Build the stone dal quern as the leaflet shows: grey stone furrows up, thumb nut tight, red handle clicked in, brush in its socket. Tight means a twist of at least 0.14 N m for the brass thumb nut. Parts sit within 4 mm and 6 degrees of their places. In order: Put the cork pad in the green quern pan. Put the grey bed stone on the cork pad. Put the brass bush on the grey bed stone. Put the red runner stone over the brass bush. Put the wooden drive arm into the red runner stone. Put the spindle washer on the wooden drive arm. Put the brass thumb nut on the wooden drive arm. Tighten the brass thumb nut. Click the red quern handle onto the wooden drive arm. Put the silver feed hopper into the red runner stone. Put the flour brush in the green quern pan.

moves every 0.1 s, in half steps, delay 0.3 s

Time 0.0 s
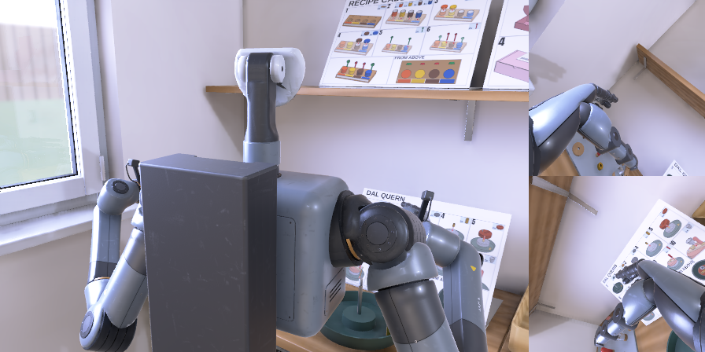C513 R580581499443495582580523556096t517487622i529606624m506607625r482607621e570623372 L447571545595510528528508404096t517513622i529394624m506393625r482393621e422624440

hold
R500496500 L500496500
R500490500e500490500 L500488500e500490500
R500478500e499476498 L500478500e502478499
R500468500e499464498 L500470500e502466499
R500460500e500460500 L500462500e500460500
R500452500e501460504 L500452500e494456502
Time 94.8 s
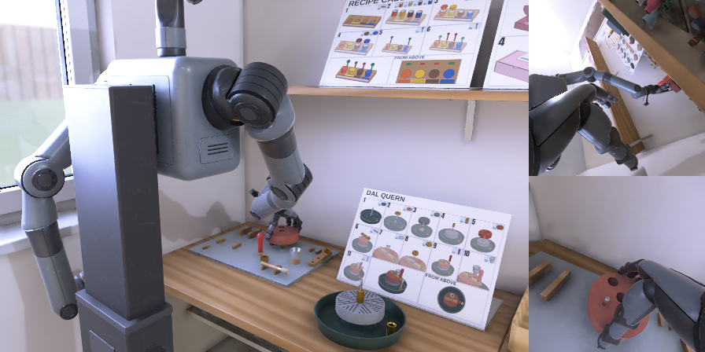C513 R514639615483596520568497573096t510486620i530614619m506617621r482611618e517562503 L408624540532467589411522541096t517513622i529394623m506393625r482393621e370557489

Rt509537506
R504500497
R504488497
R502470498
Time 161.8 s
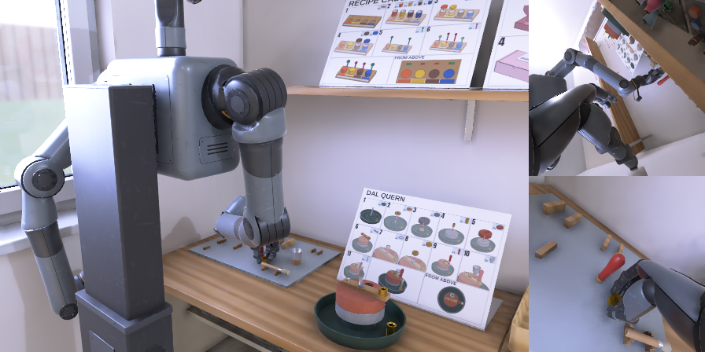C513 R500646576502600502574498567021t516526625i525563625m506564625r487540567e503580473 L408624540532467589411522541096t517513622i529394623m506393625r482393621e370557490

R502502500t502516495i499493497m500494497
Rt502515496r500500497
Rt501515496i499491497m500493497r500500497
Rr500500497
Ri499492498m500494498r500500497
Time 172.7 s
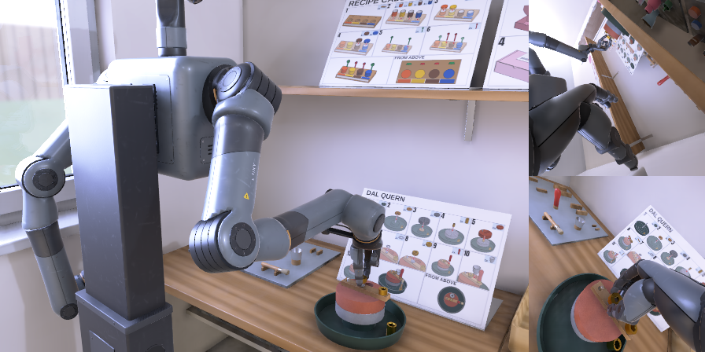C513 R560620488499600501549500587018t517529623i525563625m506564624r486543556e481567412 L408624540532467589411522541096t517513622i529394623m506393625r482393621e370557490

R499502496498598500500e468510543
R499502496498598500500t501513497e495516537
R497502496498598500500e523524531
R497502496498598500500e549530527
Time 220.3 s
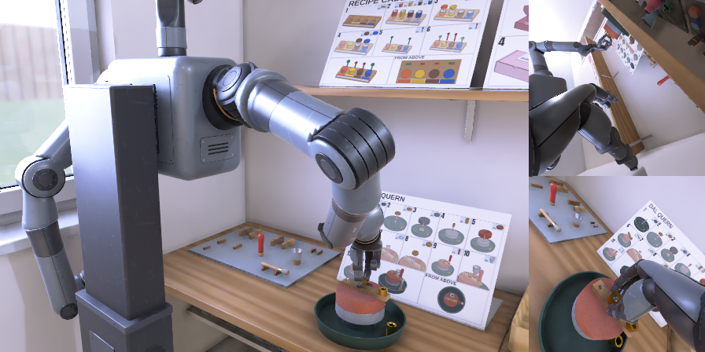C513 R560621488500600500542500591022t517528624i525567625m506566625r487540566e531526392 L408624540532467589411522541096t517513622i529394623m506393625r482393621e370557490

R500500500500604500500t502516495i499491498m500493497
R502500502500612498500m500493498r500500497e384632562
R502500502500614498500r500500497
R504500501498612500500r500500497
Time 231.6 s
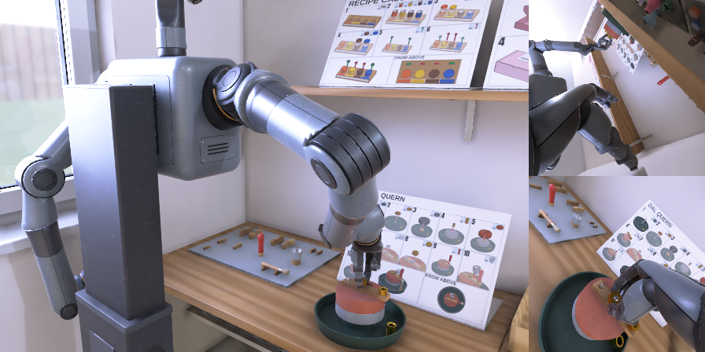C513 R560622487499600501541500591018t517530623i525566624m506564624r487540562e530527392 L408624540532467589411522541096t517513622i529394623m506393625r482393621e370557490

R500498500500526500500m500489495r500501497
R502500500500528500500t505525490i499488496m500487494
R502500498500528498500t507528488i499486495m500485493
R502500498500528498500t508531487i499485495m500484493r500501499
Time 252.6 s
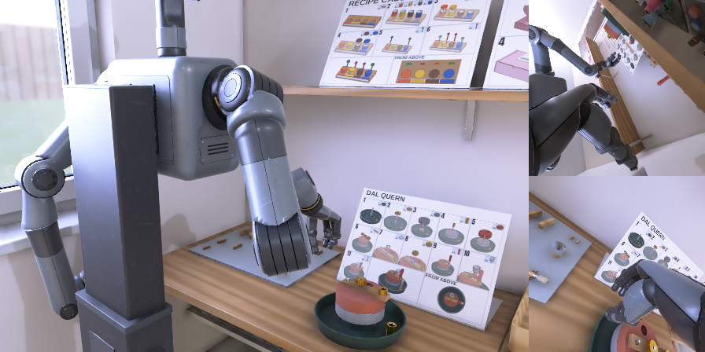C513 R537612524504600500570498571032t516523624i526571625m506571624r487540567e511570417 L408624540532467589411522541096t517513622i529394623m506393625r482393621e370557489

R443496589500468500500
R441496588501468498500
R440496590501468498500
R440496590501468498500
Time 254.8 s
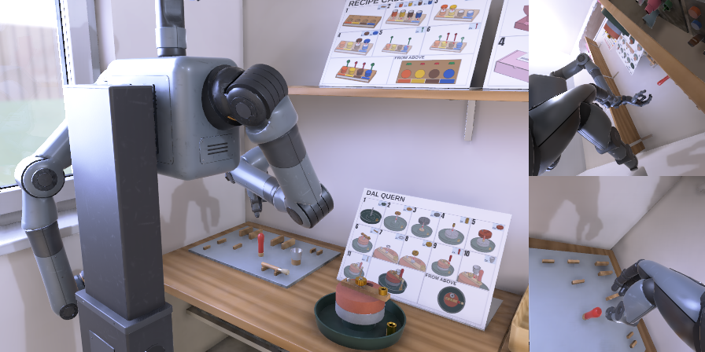C513 R494610589509600503497497600032t516523624i526571625m506571624r487540567e527571481 L408624540532467589411522541096t517513622i529394623m506393625r482393621e370557490

R513554499
R512556501
R506556502
R504550501
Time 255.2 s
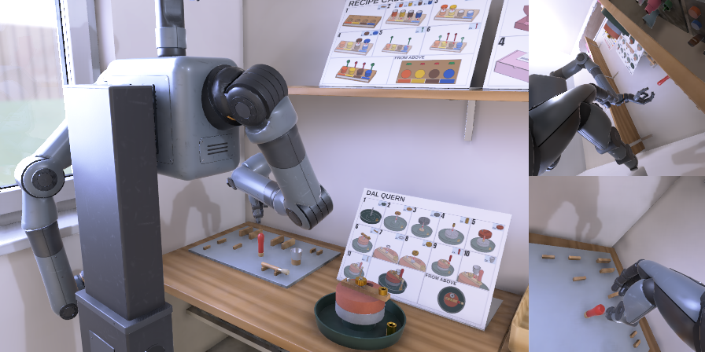C513 R496618589508600503497497600032t516523624i526571625m506571624r487540567e526572479 L408624540532467589411522541096t517513622i529394623m506393625r482393621e370557490

R504540501
R502526501
R502516501
R500508500
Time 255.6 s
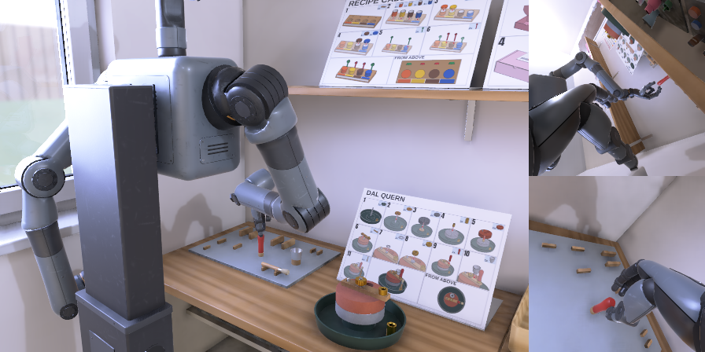C513 R497629589508600503497497600032t516523624i526571625m506571624r487540567e524573479 L408624540532467589411522541096t517513622i529394623m506393625r482393621e370557490

hold
R500500500
hold
hold
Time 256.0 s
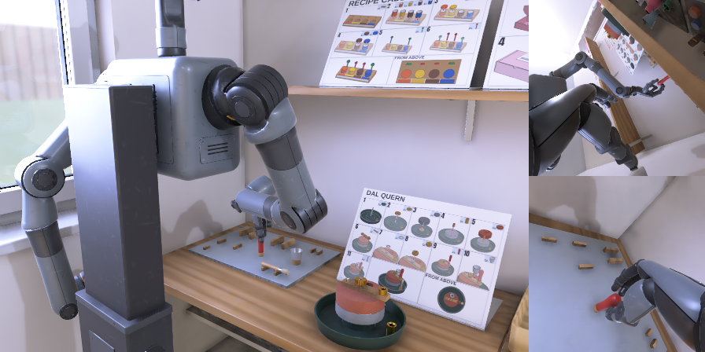C513 R497632589508600503497497600032t516523624i526571625m506571624r487540567e523573479 L408624540532467589411522541096t517513622i529394623m506393625r482393621e370557490

Rt501507500i499494500m500495500
hold
Rt500507500i499494500m500495500
Rt500506500i499494500m500495500
Rt500503499i499494499m500495500
Rt500500499i500499499m500495500
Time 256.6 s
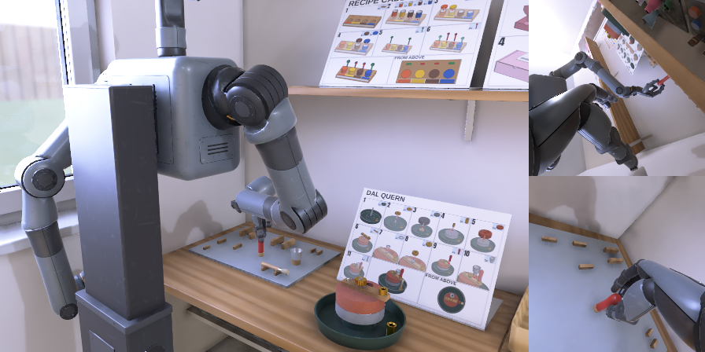C513 R497632589508600503497497600021t517528624i525566625m506566625r487540567e523573479 L408624540532467589411522541096t517513622i529394623m506393625r482393621e370557490

Rt500506498i500497499m500499499
Rt501513497i500495499m500498499r500500498
Rt502518495i499491498m500496497r500500497
Rt502514497i499492498m500495498r500500497
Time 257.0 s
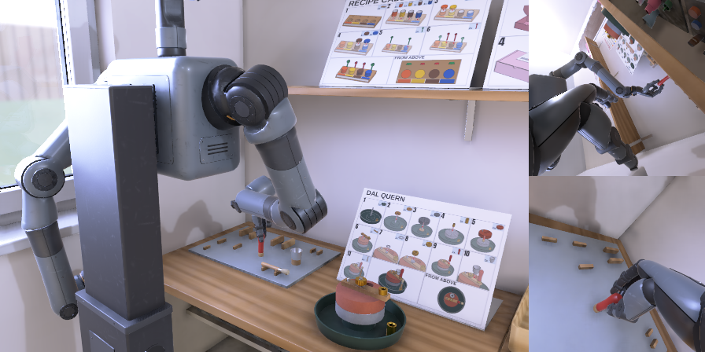C513 R497632589508600503497497600017t517529624i525563625m506562625r487540567e523573479 L408624540532467589411522541096t517513622i529394623m506393625r482393621e370557490

Rt502512497r500500497
Rr500500497
Rr500500497
hold
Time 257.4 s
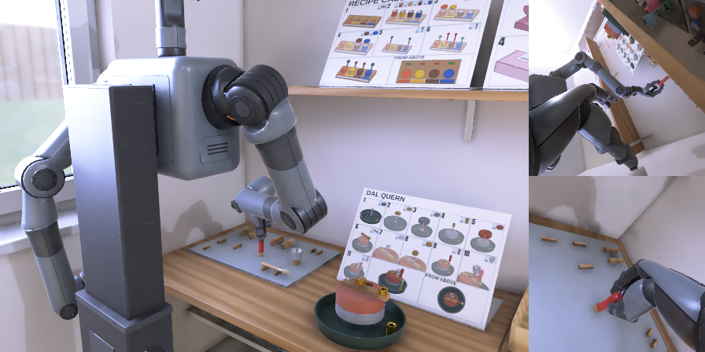C513 R497632589508600503497497600015t516532624i525563625m506563624r487540563e523573479 L408624540532467589411522541096t517513622i529394623m506393625r482393621e370557490

Rr500500497
R500492500
R500478500
R504460498r500501499
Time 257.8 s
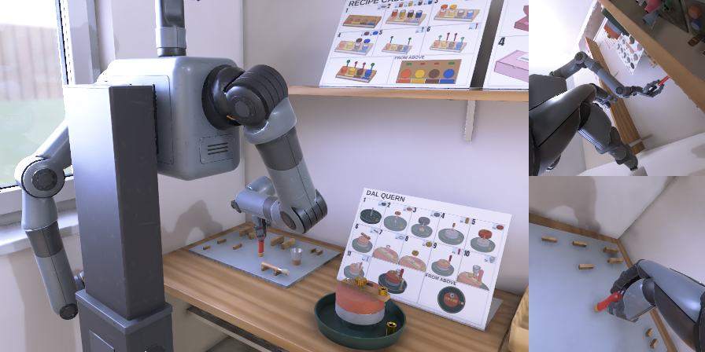C513 R497632589508600503497497600015t517532624i525563625m506563624r487540560e523573479 L408624540532467589411522541096t517513622i529394623m506393625r482393621e370557490

R507446493e523492494
R514450483500506500500e521496488
R519466472500518500500t501513496i499491497r500501499e505506475
R529482459498528499500t502515495m500494497e495514462
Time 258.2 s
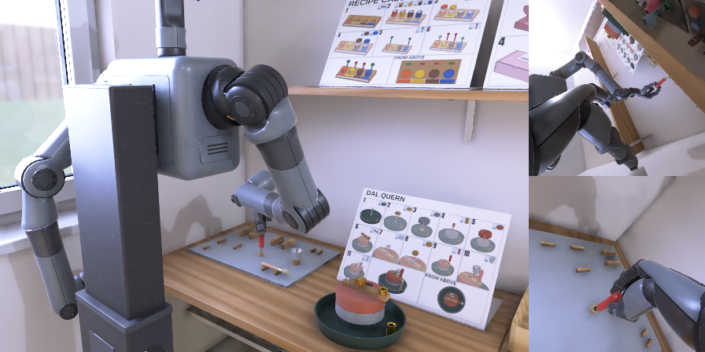C513 R498624589508600503497497600015t517532624i525563625m506563624r487541558e526572478 L408624540532467589411522541096t517513622i529394623m506393625r482393621e370557490

R535486446499534497500t502516495i499490497m500493497r500501499e493516451
R541486438501536498500t502517495i499490497r500501499e494514442
R540486435501536498500
R540488435499536497500
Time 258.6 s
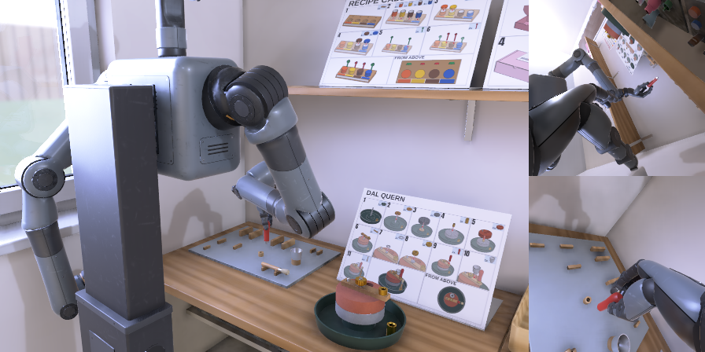C513 R504619580509600502516497599014t516532624i525563625m506562624r487542557e527575470 L408624540532467589411522541096t517513622i529394623m506393625r482393621e370557489

R542488436499536497500
R542486436499536497500
R543486435499536497500
R542486436498536499500e490500454
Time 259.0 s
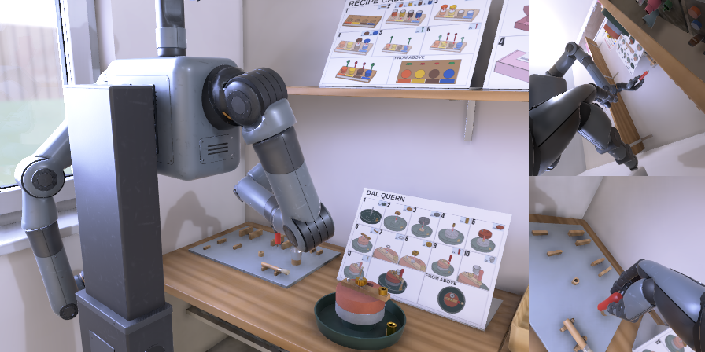C513 R513616566510599500542495591014t516532624i525563625m506562624r486543556e524577457 L408624540532467589411522541096t517513622i529394623m506393625r482393621e370557490

R542488436498536499500e494498457
R543488438499536497500
R542488436499536497500
R542486436499536497500
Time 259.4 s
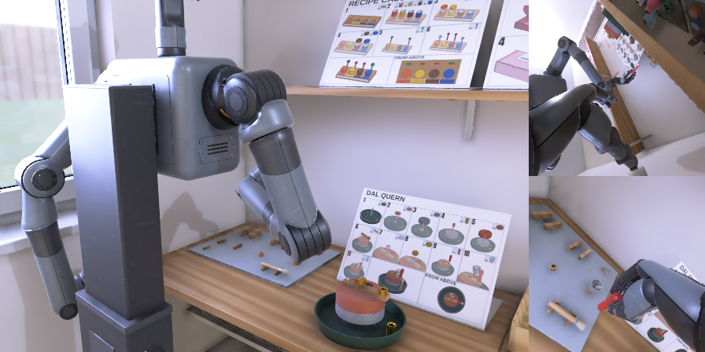C513 R522612552510599498565495576014t516532624i525563625m506562624r486543556e522577447 L408624540532467589411522541096t517513622i529394623m506393625r482393621e370557490

R542486436499534497500
R543486435498534499500
R543486435500536500500e487494466
R542486436501536498500e488494468
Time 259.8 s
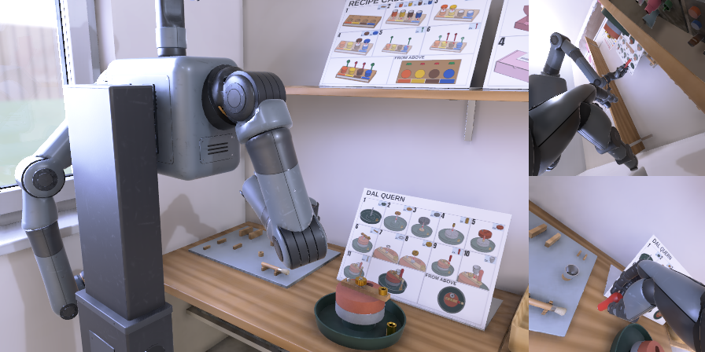C513 R532609538511599495582494556014t516532624i525563625m506562624r486543556e518577438 L408624540532467589411522541096t517513622i529394623m506393625r482393621e370557490

R542486436499536497500e485496473
R542486436499536497500e484496474
R542486436499536497500e483494476
R542486436498536499500e483494479
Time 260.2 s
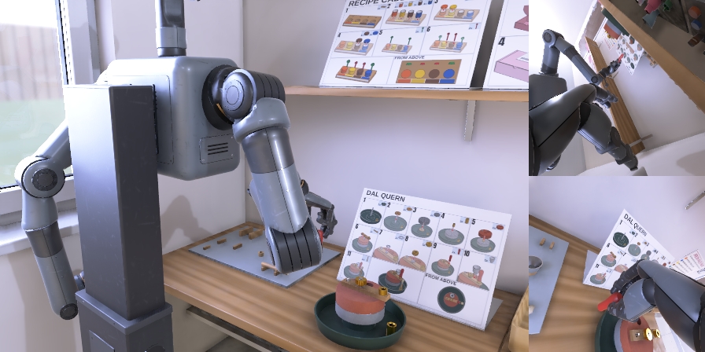C513 R541606523510599493594493532014t516532624i525563625m506562624r486543556e515576430 L408624540532467589411522541096t517513622i529394623m506393625r482393621e370557489

R543486438498536499500
R543486438499536497500
R541486438499534497500
R542486436499534497500
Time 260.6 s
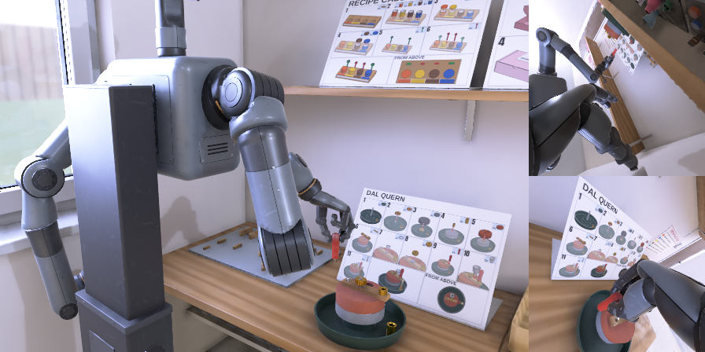C513 R550603509508599491600492506014t516532624i525563625m506562624r486543556e511574425 L408624540532467589411522541096t517513622i529394623m506393625r482393621e370557490

R542486436501536498500
R542484436500536500500t503515495m500494498e467508506
R543484438498536499500t503517495e451516522
R539488444499534497500e450518533
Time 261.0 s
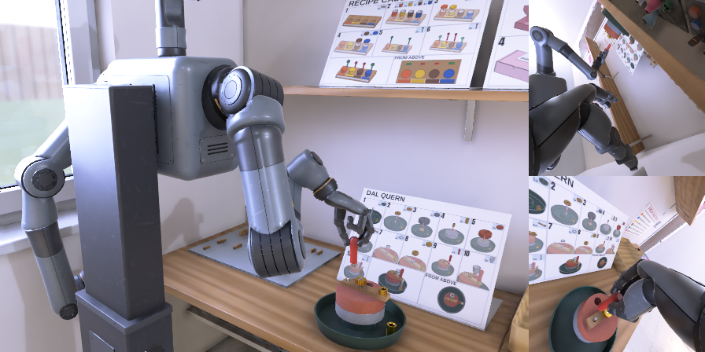C513 R559600495507599489597491479014t516532624i525563625m506562624r486543556e506574422 L408624540532467589411522541096t517513622i529394623m506393625r482393621e370557490

R528492456499534497500e461518541
R522502464498526499500i499489497e476514532
R522516469498514499500
R517526475498506499500
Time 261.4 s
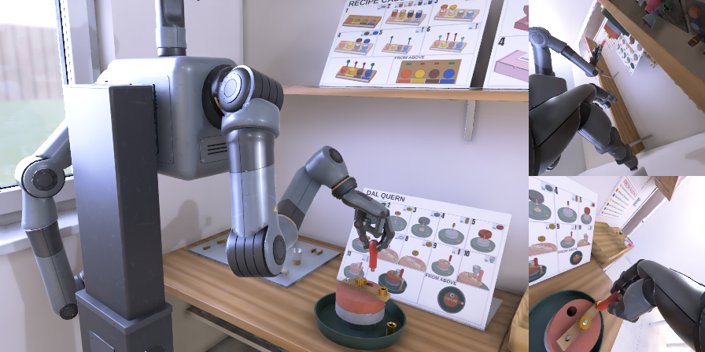C513 R567597483504599488588491454014t517532624i525563625m506562624r486543556e496577428 L408624540532467589411522541096t517513622i529394623m506393625r482393621e370557490

R509530487
R502524497
hold
R499502502
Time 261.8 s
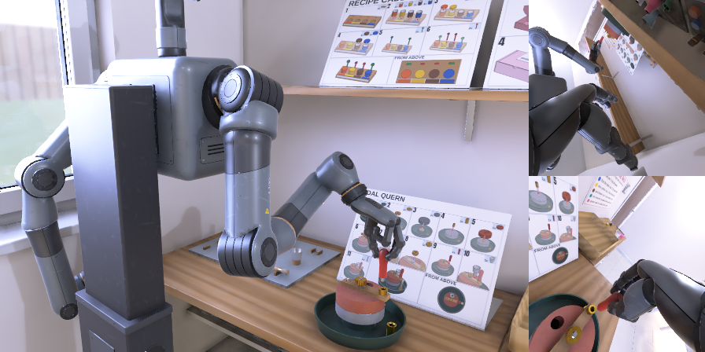C513 R571602478504599487585490448014t517532624i525563625m506563624r486543556e494578428 L408624540532467589411522541096t517513622i529394623m506393625r482393621e370557489

hold
hold
hold
hold
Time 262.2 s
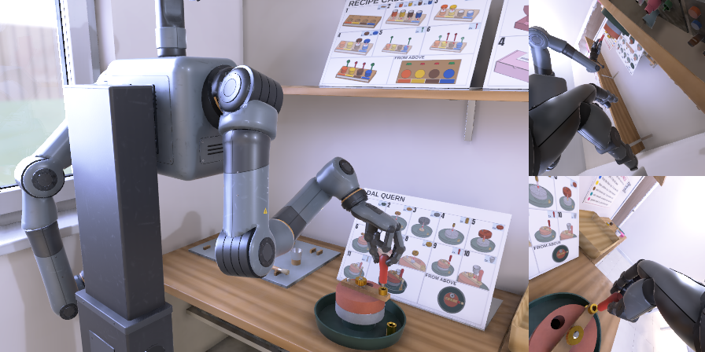C513 R571603478504599487585490448014t517532624i525563625m506563624r486543556e493577428 L408624540532467589411522541096t517513622i529394623m506393625r482393621e370557489

hold
R501500503503500499500
R503502507504500498500
R503504507504500498500
R501506506
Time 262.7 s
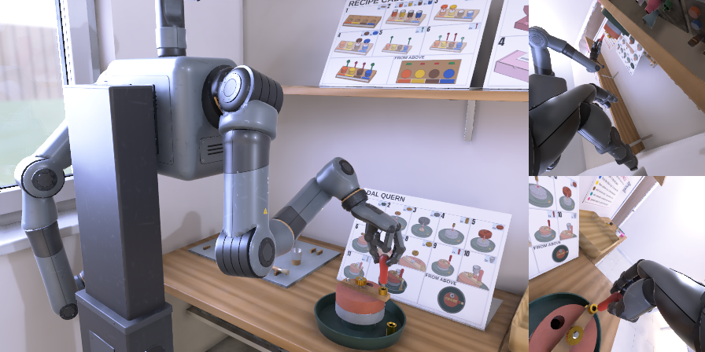C513 R571603478504599488585490448014t517532624i525563625m506563624r486543556e493577428 L408624540532467589411522541096t517513622i529394623m506393625r482393621e370557489

R501510503
R500510500
R500510500
R500510500
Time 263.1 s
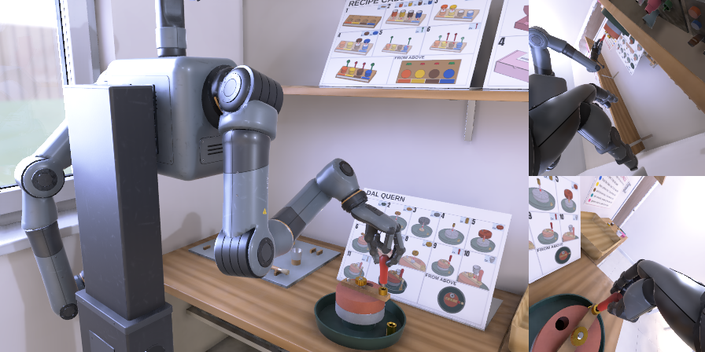C513 R571605479505599490585490448014t517532624i525563625m506563624r486543556e493578428 L408624540532467589411522541096t517513622i529394623m506393625r482393621e370557489

R500510500
R500510500
R500508500
R500504500
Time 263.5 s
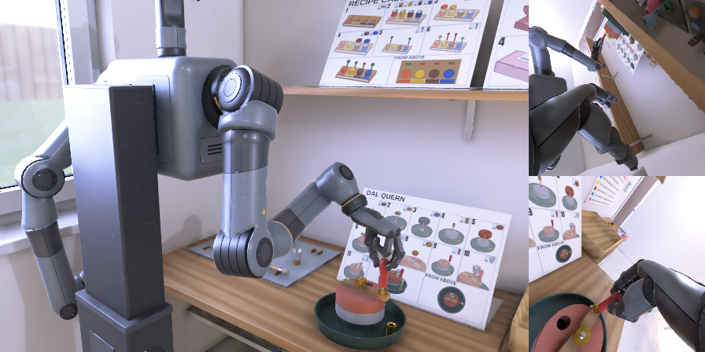C513 R571607479505599490585490448014t517532624i525563625m506562624r486543556e492577428 L408624540532467589411522541096t517513622i529394623m506393625r482393621e370557489

hold
hold
R500506500t504525490i499484494m500489495r500500501
R500510500t505534485i498479492m500484493
R500512500t506535484
